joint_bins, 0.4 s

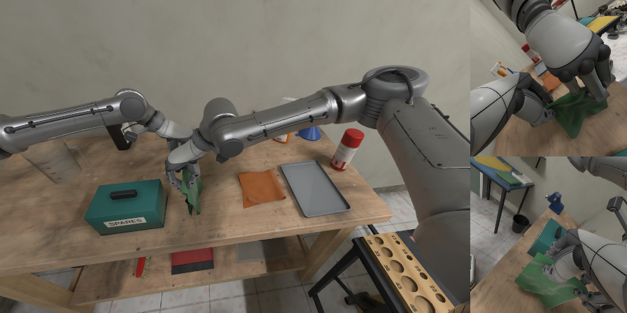R joints 88 42 -84 120 84 -40 8, 508 80 304, 0 3 -100, 0 100 3, 1, tips 18 45 132, 25 62 135, 6 61 134, -11 47 60. L joints 76 55 -68 107 107 -55 -29, 609 80 306, 0 -3 -100, -1 100 -3, 1, tips 18 -44 133, 25 -61 135, 7 -62 135, -11 -47 60. Torso joints 752. Base. Head -8 42. Camera 140 -11 736, 73 -10 -67, -14 -99 0

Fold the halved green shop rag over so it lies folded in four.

120 137 126 133 125 130 122 0 128 128 128 128 128 128 128 128 128 128 128 128 127 117 124 126 117 133 136 0 128 128 128 128 128 128 128 128 128 128 128 128 128 128 128 128 128 128
